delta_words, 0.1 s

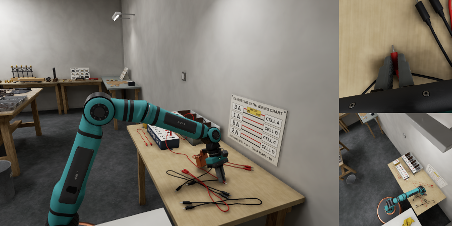R 270 604 887, 26 90 -35, -80 0 -60, 10. Camera 619, 0 28 96, 100 -1 0

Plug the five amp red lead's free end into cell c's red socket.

R left 1 up 12 away 2 tipaway 0 close 10
